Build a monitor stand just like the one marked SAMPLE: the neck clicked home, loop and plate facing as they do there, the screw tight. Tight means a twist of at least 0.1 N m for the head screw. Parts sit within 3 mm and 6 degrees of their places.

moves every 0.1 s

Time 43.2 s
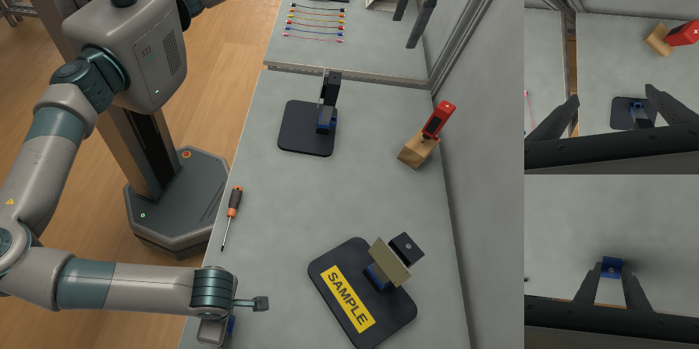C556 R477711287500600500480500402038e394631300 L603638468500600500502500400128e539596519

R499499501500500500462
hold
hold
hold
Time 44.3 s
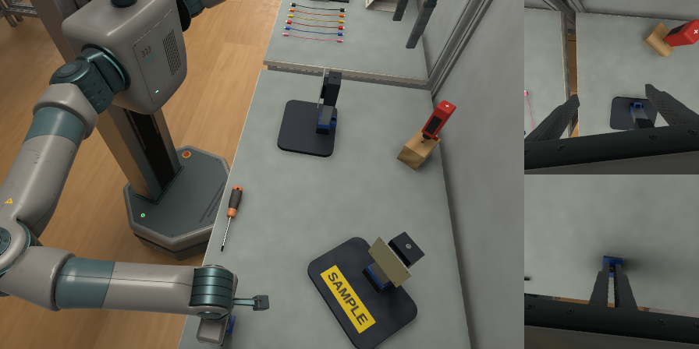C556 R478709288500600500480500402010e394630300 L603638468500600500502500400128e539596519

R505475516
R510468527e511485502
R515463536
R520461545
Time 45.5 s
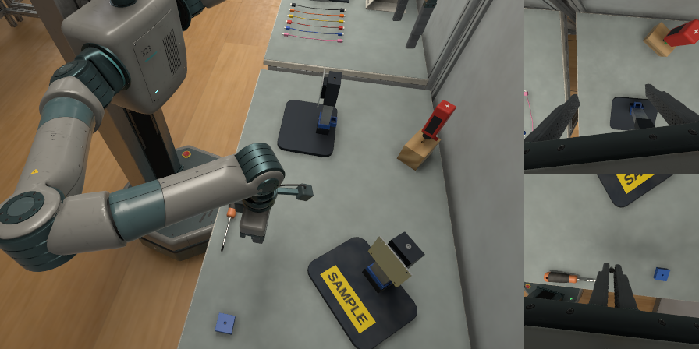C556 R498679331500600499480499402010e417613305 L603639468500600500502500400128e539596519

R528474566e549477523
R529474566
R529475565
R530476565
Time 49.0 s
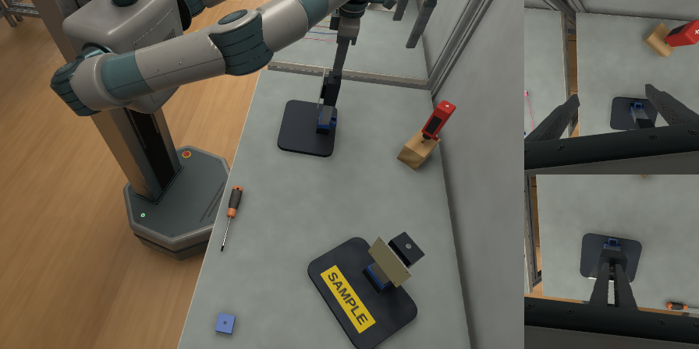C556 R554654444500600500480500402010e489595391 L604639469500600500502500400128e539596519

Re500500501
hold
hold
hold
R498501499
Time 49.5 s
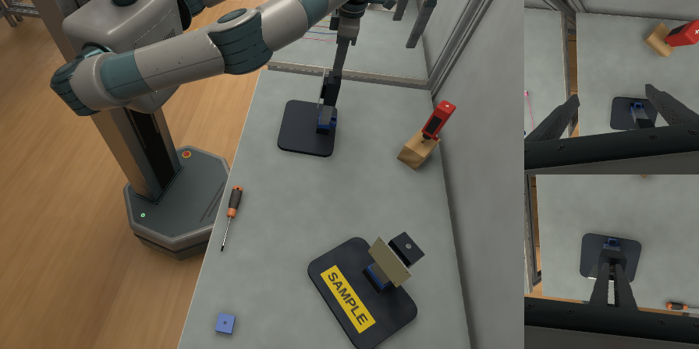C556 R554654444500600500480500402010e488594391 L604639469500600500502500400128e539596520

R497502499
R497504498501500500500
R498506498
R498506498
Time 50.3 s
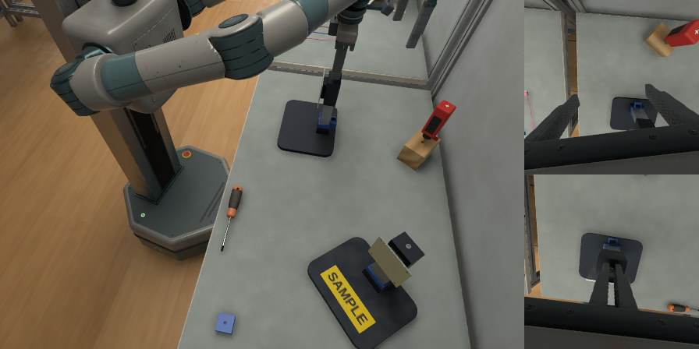C556 R554658444500600500480500402010e489596389 L604639469500600500502500400128e539596520

R499500499
hold
hold
hold
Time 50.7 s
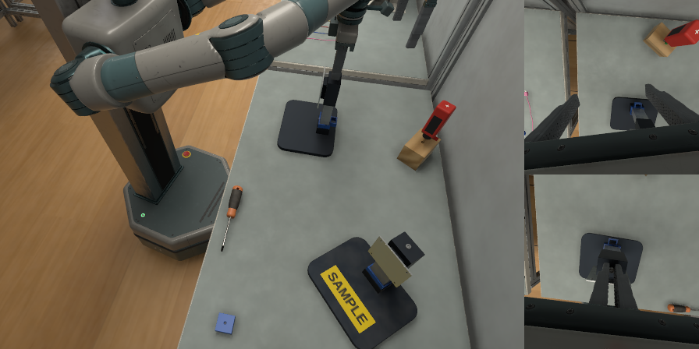C556 R554658444500600500480500402010e489596389 L604639469500600500502500400128e539596520

R498498499500500500521
hold
R498496500
R499493500
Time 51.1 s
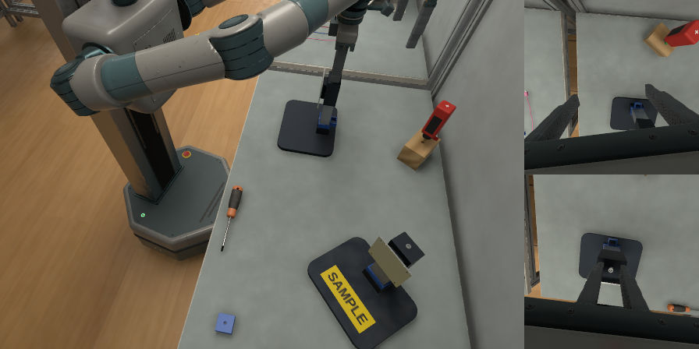C556 R554658444500600500480500402031e489596389 L604639469500600500502500400128e539596520

R498486500
R498479499
R497473499
R497472499
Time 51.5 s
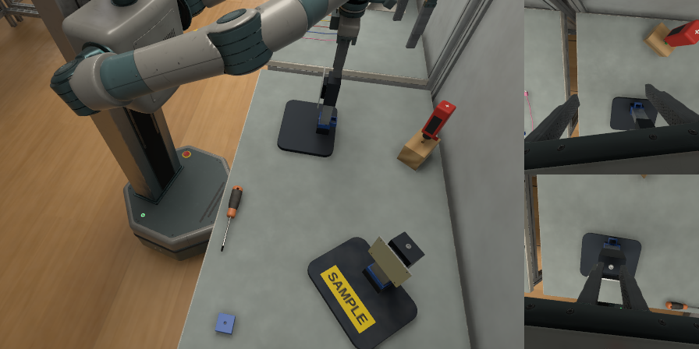C556 R554652444500600500480500402031e488594390 L604639469500600500502500400128e539596520

R497475499
R498480499
R498488499
hold
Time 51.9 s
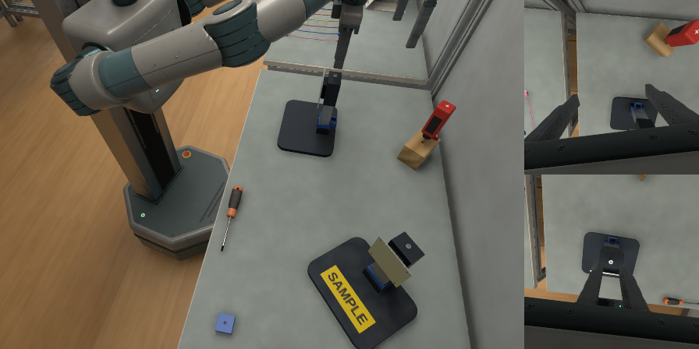C556 R554646444500600500480500402031e487591392 L604639469500600500502500400128e539596520

hold
hold
B500500499
B502499492
B506497478
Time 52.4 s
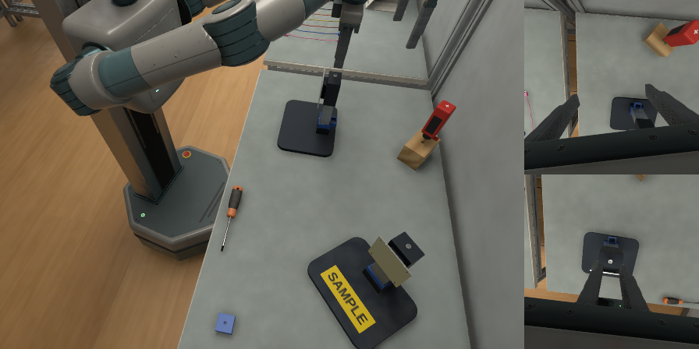C556 R554645443500600500479500402031e486591391 L604639467500600500501500400128e539596518

B510496462
B513494448
B516492438
B517491431
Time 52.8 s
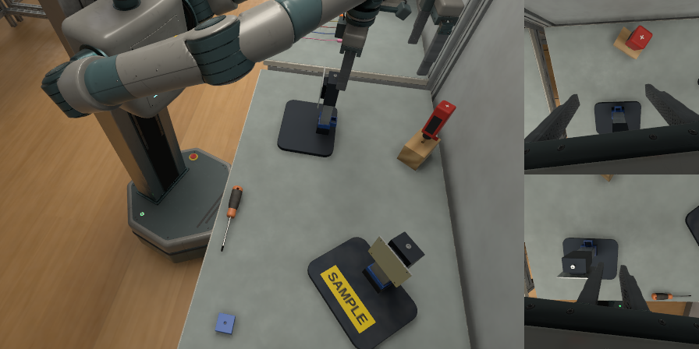C556 R552646416500600500466500406031e478591375 L605639434500600500487500401128e548596493

B518490427
B518490427
B517491431
B515493439
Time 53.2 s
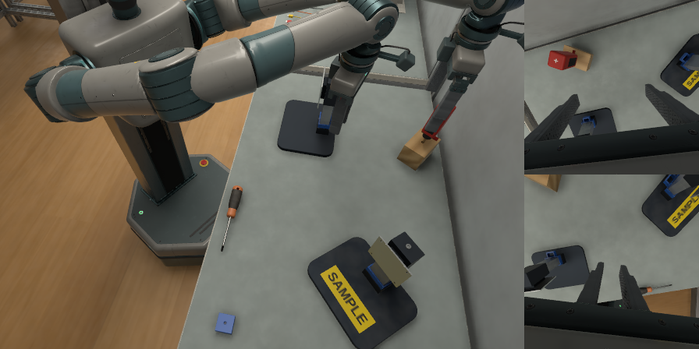C556 R543645379500600501447500415031e462590354 L598639385500600500467500406128e555595456

B512494451
B508496466
B504498481
hold
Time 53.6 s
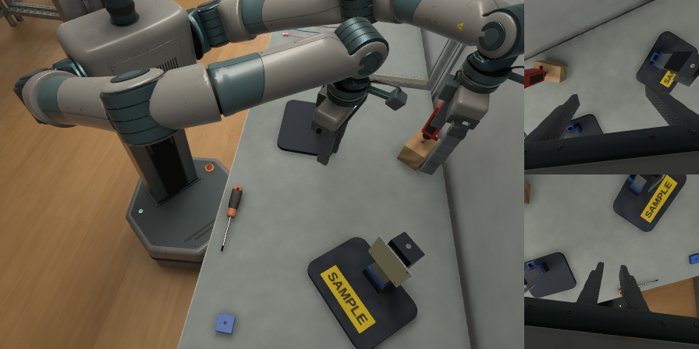C556 R535645361500600501438501421031e452590345 L591639361500600500457500410128e556595436

hold
hold
hold
R498499498
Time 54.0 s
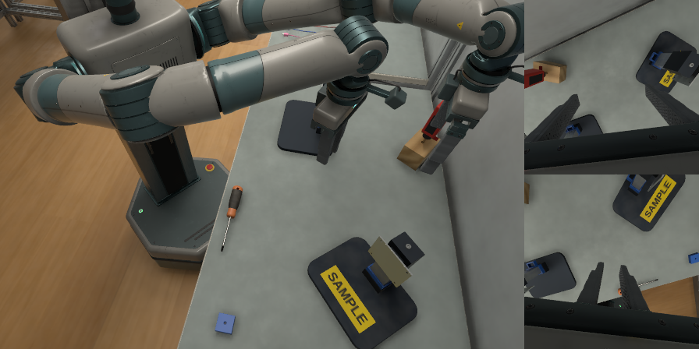C556 R535645361500600500438500422031e452591345 L591639361500600500457500410128e556596435

hold
hold
hold
hold
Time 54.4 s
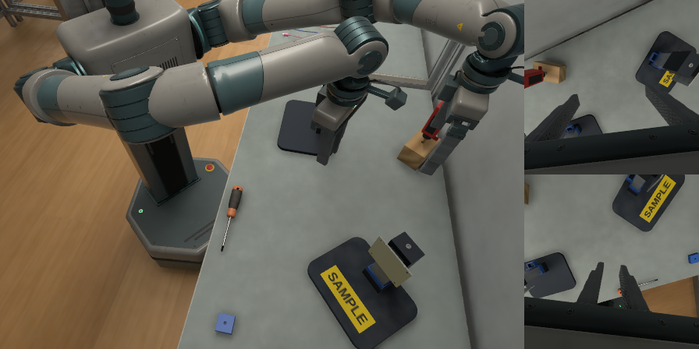C556 R535645361500600500438500422031e452591345 L591639361500600500457500410128e556596436

hold
L498499501
L500499503500498500500
L503499508500496500500
L507499514500492500500
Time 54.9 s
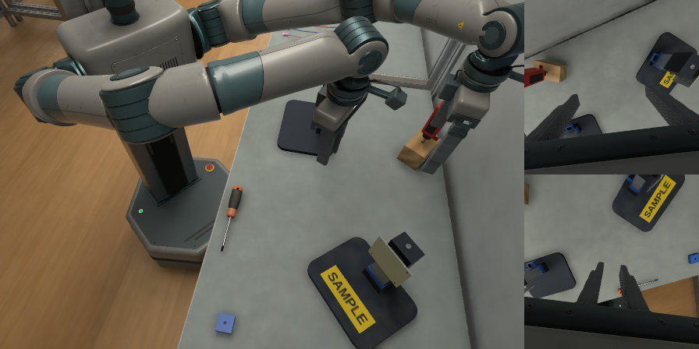C556 R535645361500600500438500422031e452591345 L592639362500600500459500409128e556596436

L511499521500488500500
L517500529500483500500
L521502535500479500490
L525503539500476500500
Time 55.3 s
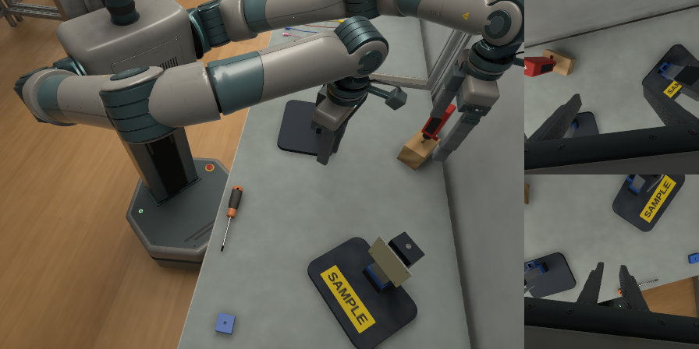C556 R535645361500600500438500422031e452591345 L598639371500600500477500403118e559596443

L526503541500475500485
L526503542501475500500
L525503543501475500488
L524504543501475500500
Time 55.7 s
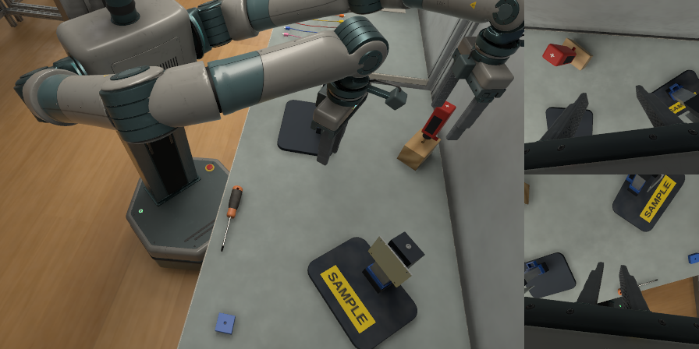C556 R535645361500600500438500422031e452591345 L607641384500600500505500400093e562598452

L525505543500474500487
L525507543500474500500
L526508542500474500497
L526510541501475500500
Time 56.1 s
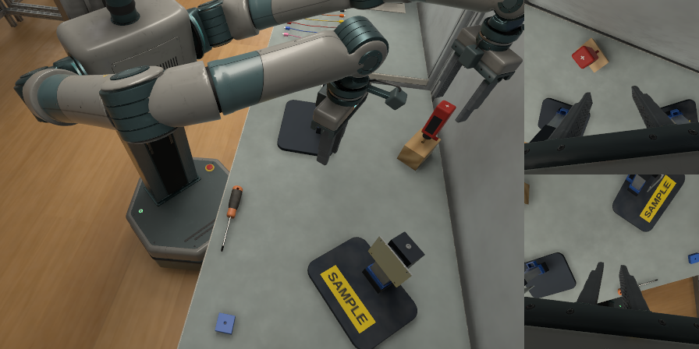C556 R535645361500600500438500422031e452591345 L616643398499600500533500406077e565600462

L527512540501475500500
L525516538501475500500e504508515
L523519535500476500500
L518521530500479499500
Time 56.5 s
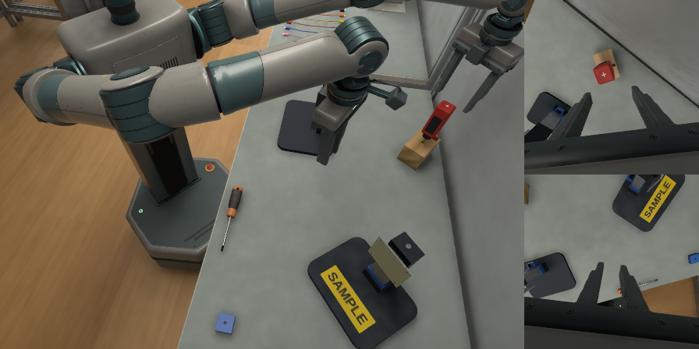C556 R535645361500600500438500422031e452591345 L624649409499600500557501418077e567602468

L514521525500482499500
L509519518501487499500
L505515511500491500500
hold
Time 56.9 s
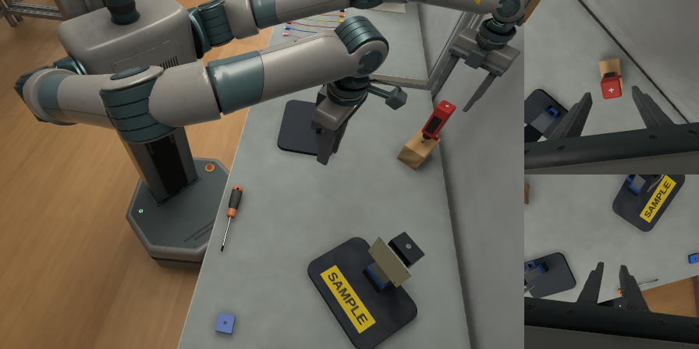C556 R535645361500600500438500422031e452591345 L628655415499600501568501427077e568605473

L499504503
hold
hold
hold
L498503500
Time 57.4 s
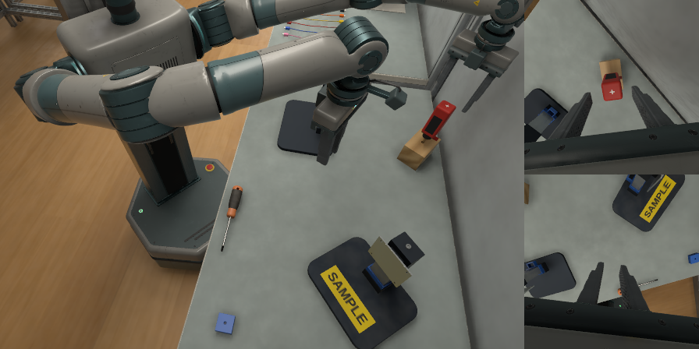C556 R535645361500600500438500422031e452591345 L628656415499600500569501428077e568606474

L498508500
L499518500
L499527500
L499534501
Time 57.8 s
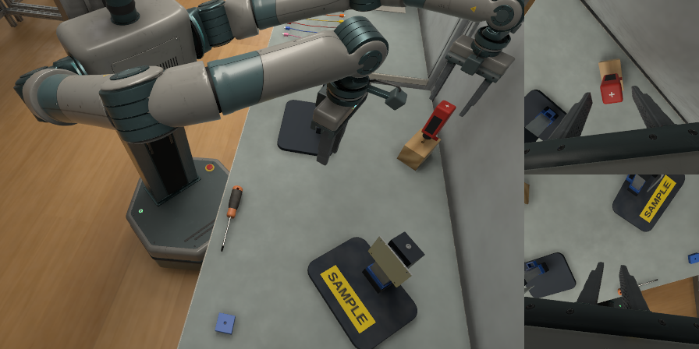C556 R535645361500600500438500422031e452591345 L628659415499600500569501428077e569609475

L499538501501500499500
L499538501
L499537501
L498533501
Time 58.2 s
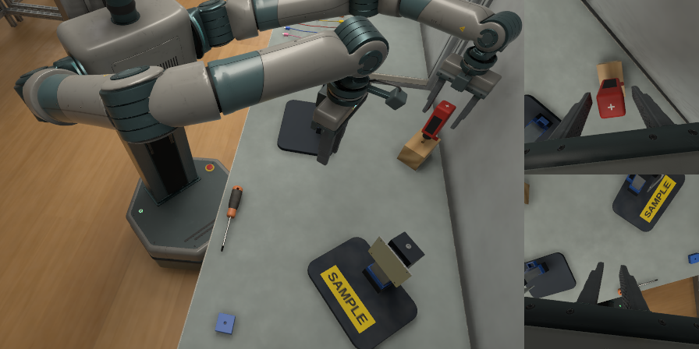C556 R535645361500600500438500422031e452591345 L628673415500600502569501428077e570614477

L498528501
L498519500499500500500
L498511500499500500460
L498504500499500500460
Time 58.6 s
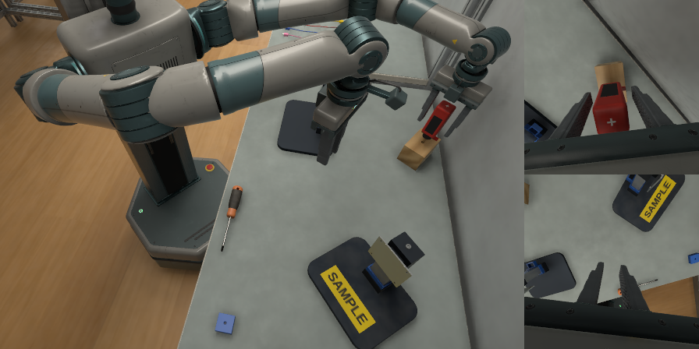C556 R535645361500600500438500422031e452591345 L628681416500600501569501428063e571618479

L498500500500500500460
L498499500500500500490
L498499500500500500490
L498499500500500500490
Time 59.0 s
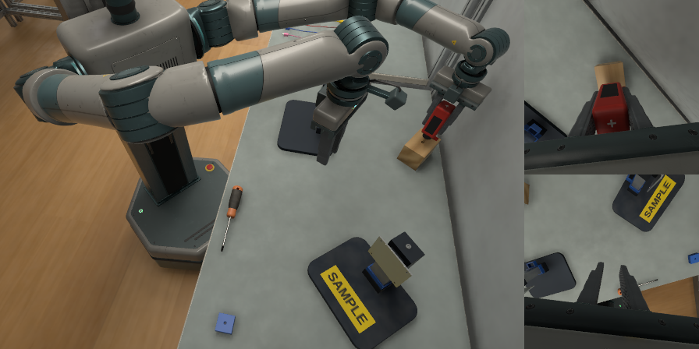C556 R535645361500600500438500422031e452591345 L628682416500600501569501428042e571618479

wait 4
L498495500
L498490501
L498482501
L498474501
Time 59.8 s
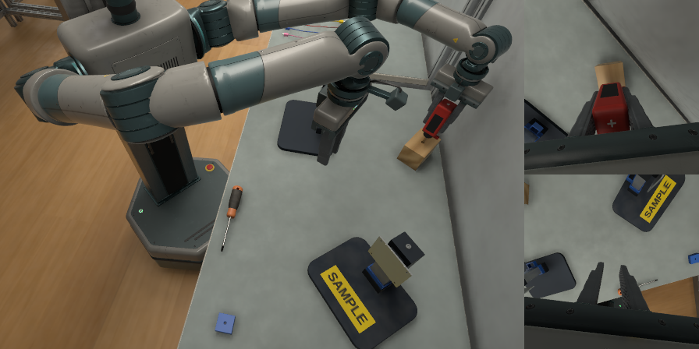C556 R535645361500600500438500422031e452591345 L628680416499600501569501428042e571617479

L497465501
L495457501
L490450502e495478494
L484447504e494476499
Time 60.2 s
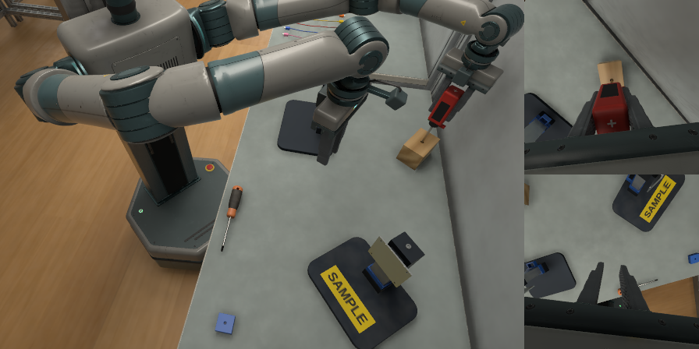C556 R535645361500600500438500422031e452590345 L627666416500600501569501428042e570613478

L476446508e494477508
L468445511e493479516
L460447515e492481525
L454449518
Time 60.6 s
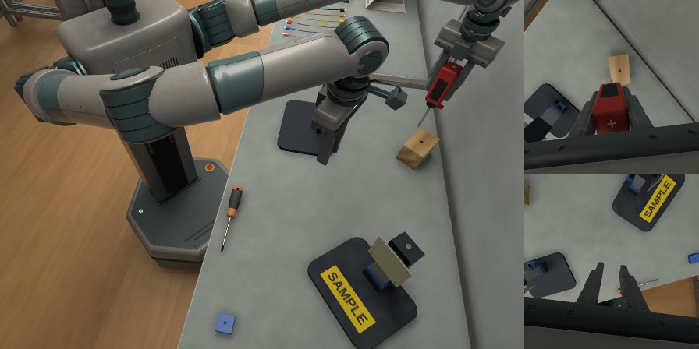C556 R535645361500600500438500422031e452590345 L617650420500600501569500428042e568605484

L448451520e490481531
L444452520e486475532
L441455521e484474533
L439457523e484477533
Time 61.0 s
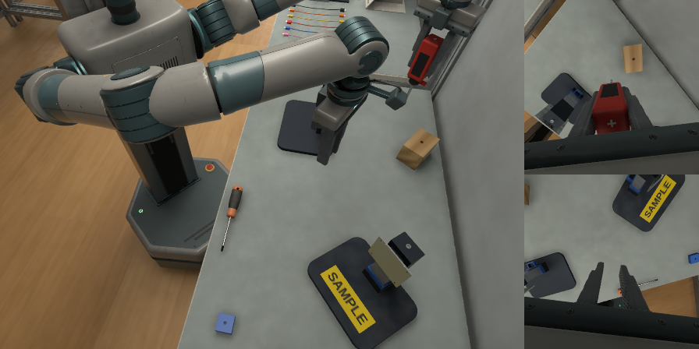C556 R535645361500600500438500422031e452591345 L601635426501600501569500428042e564598496

L438461524e483479533
L437463524500500501500e484483531
L436467524e485488529
L435471524e488494526
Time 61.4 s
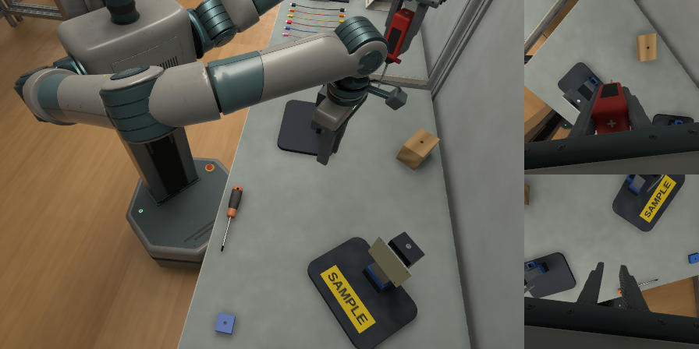C556 R535645361500600500438500422031e452591345 L581624434501600500569500428042e559592507

L435477525e489497525
L437484524e490499525
L443491521e491500522
L452497518
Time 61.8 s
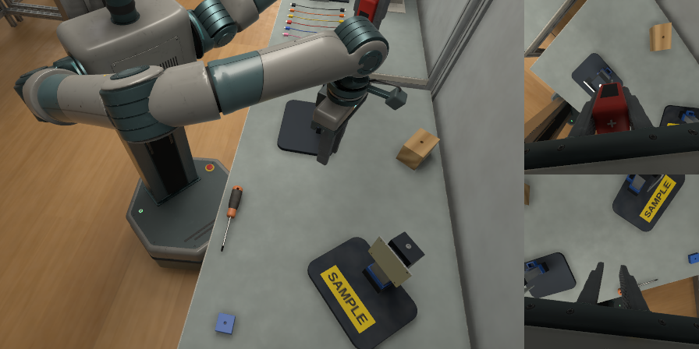C556 R535645361500600500438500422031e452591345 L564620441501600500569499428042e555591515

L464502513
L475504509
L485503505
L492501502
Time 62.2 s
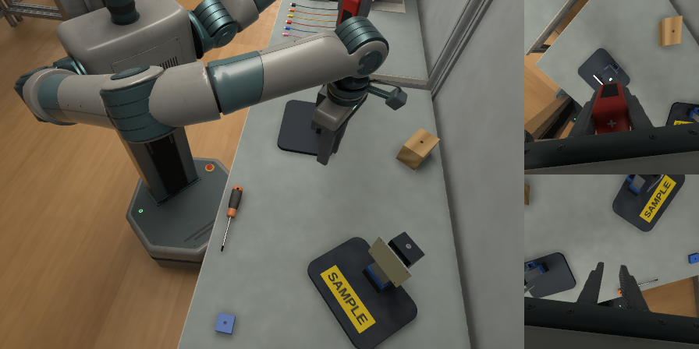C556 R535645361500600500438500422031e452591345 L555621444500600501569500428042e554593519

hold
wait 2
L498499501
L497502501500500499500
L497504502
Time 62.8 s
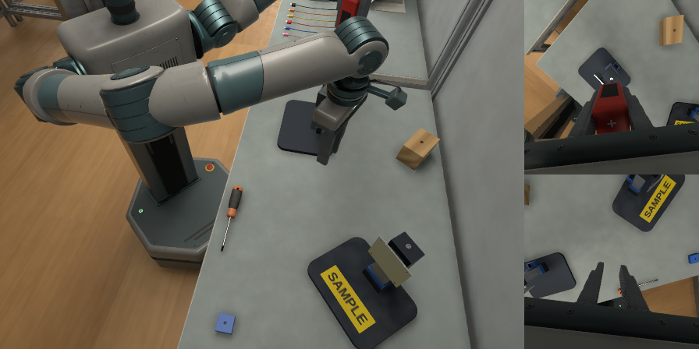C556 R535645361500600500438500422031e452591345 L555622444500600501569501428042e554593519

L497505501
L498505501
L498505500
L498505500
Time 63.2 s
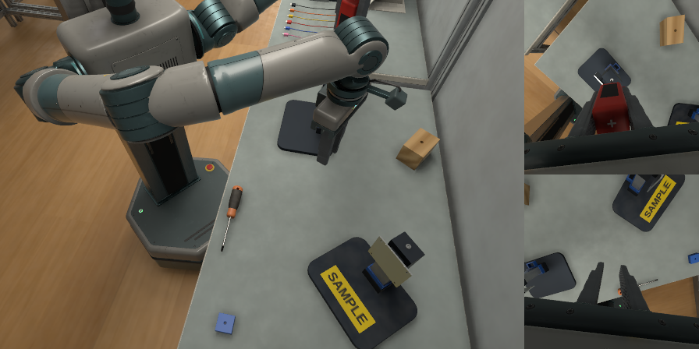C556 R535645361500600500438500422031e452591345 L554624445500600501569500428042e555595520

L498505500
L499506501
L499505500500500500500
L499504500
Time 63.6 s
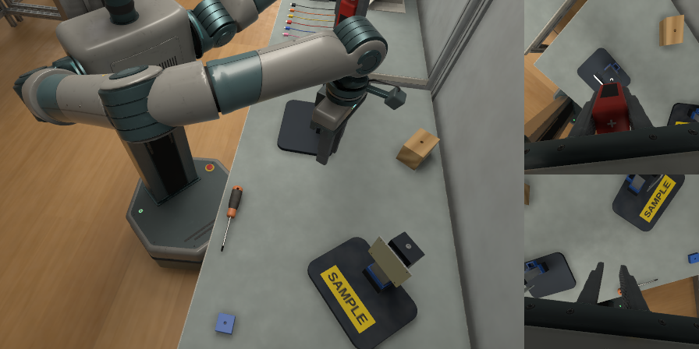C556 R535645361500600500438500422031e452591345 L554624445501600500569500428042e555595520

hold
L499503500
hold
hold
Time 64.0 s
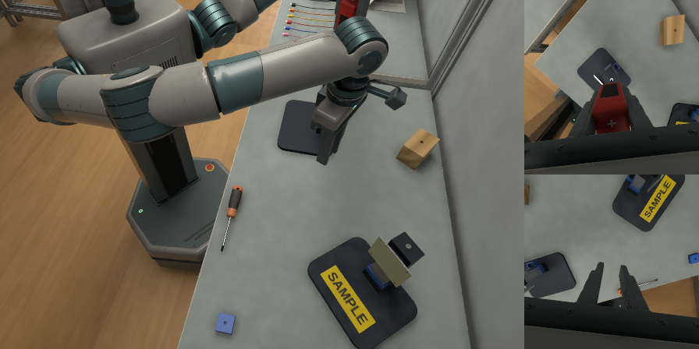C556 R535645361500600500438500422031e452591345 L554624445501600500569500428042e555595520

hold
L499503501
hold
hold
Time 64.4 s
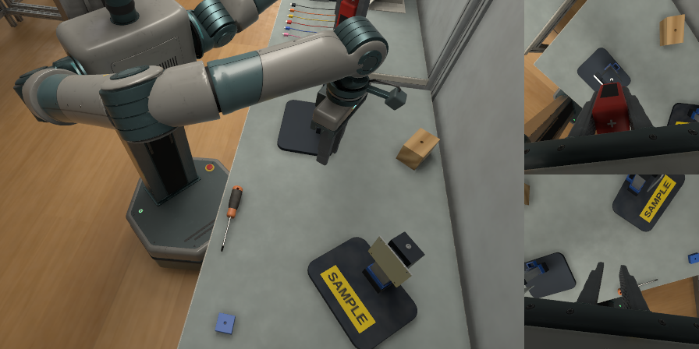C556 R535645361500600500438500422031e452591345 L554624445501600500569500428042e555595520

L499503500
hold
L499503500
hold
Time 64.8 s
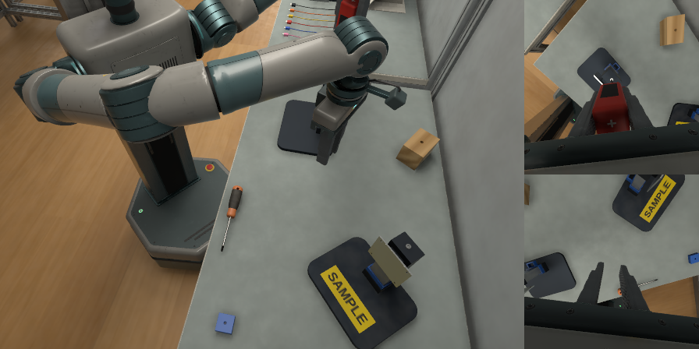C556 R535645361500600500438500422031e452591345 L554625445501600500569500428042e555595520

hold
L499503500
hold
L499503500
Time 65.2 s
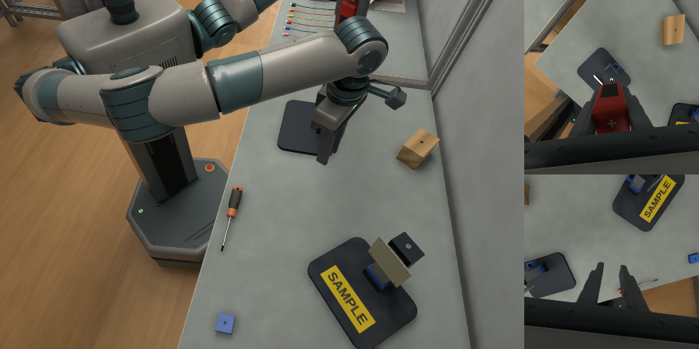C556 R535645361500600500438500422031e452591345 L554625445500600500569500428042e555595520

hold
hold
L499504500
hold
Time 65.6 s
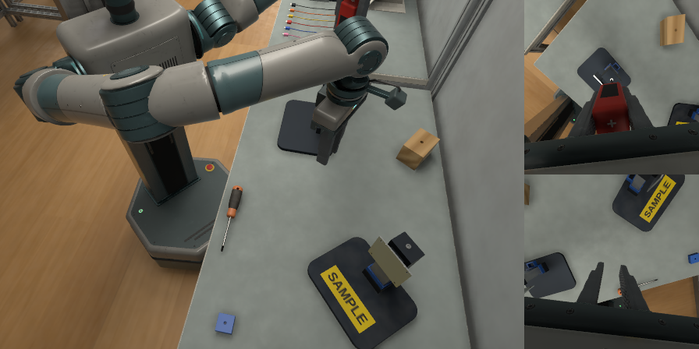C556 R535645361500600500438500422031e452591345 L554625445500600500569500428042e555595520

L499503500
hold
L499503500
hold
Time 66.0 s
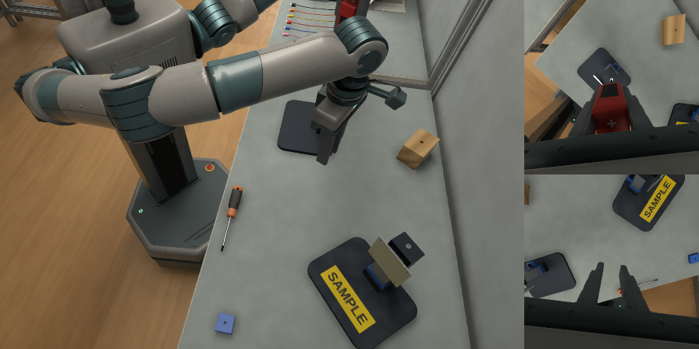C556 R535645361500600500438500422031e452591345 L554625445500600500569500428042e555596520

hold
hold
L499503500
hold
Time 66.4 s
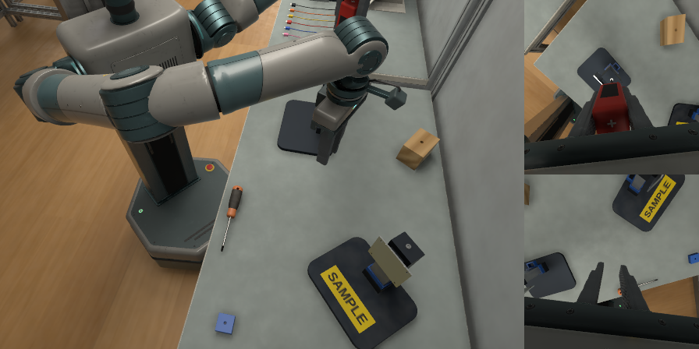C556 R535645361500600500438500422031e452591345 L554625445500600500569500428042e555596520

L499504500
hold
hold
L499503500
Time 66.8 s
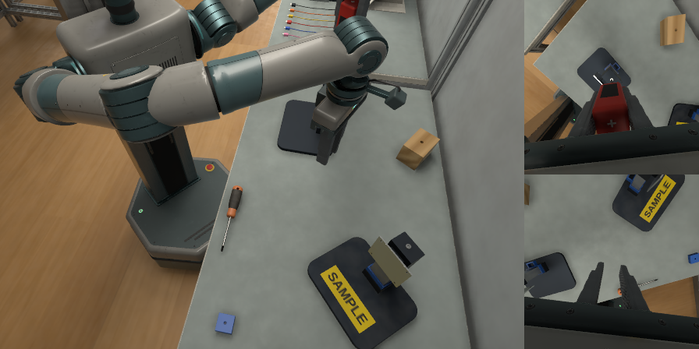C556 R535645361500600500438500422031e452591345 L554625445500600500569500428042e555596520

hold
hold
L499503501
hold
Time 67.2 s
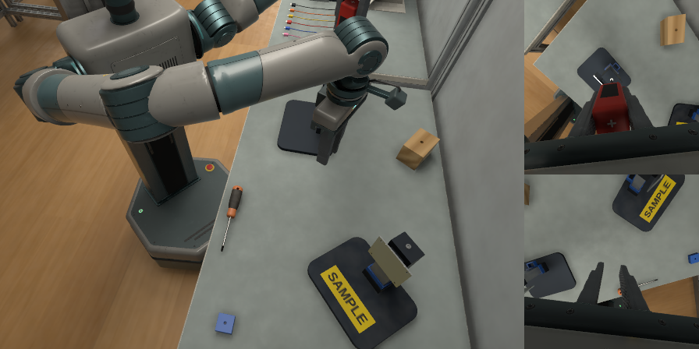C556 R535645361500600500438500422031e452591345 L554625445500600500569500428042e555596520

hold
L499503500
hold
hold
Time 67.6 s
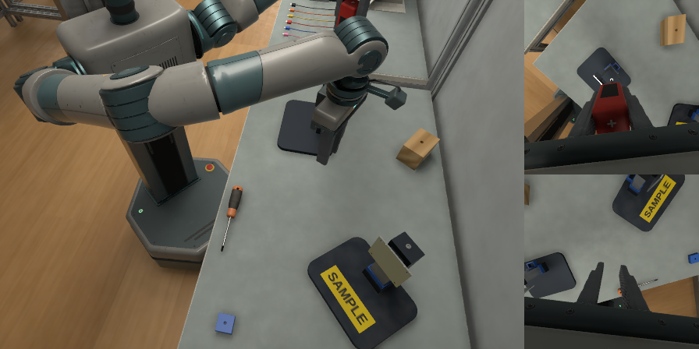C556 R535645361500600500438500422031e452591345 L554626445500600500570500428042e555596520

hold
hold
hold
hold
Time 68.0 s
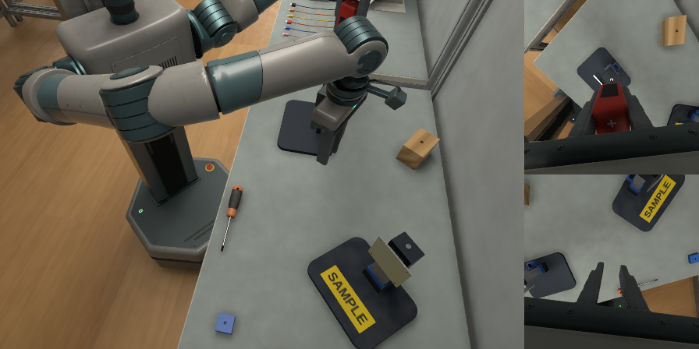C556 R535645361500600500438500422031e452591345 L554626445500600500571500429042e555596520

hold
L498504500
hold
hold
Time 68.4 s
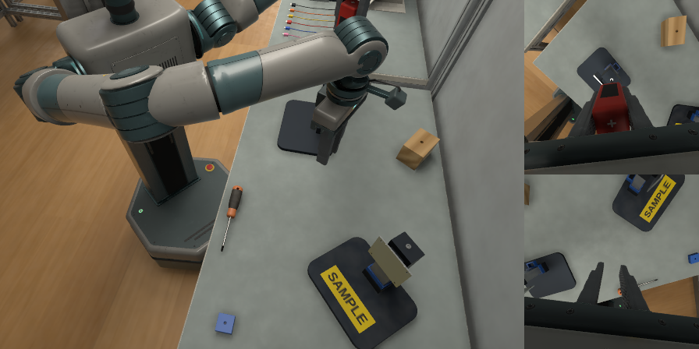C556 R535645361500600500438500422031e452591345 L554626445500600500571500429042e555596520

hold
L498503500500499500500
L498503501500497500500
L498502501
hold
